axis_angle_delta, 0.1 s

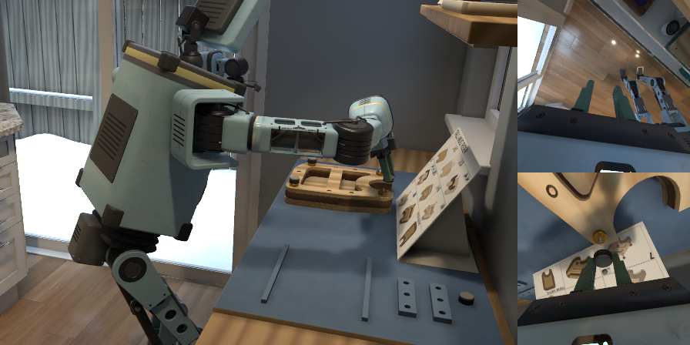R 606 -303 128, 19 -31 -93, 86 52 0, 30. L 407 325 155, 0 1 -100, -37 -93 -1, 35. Base. Camera -507 -1393 638, 49 81 -33, 86 -50 5

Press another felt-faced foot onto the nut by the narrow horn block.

right position: 0.0 -0.1 -0.1; rotation: 0.65 -0.67 0.37 0.2; gripper: 0.0
left position: 0.0 -0.1 0.0
base: 0.0 0.0 0.0
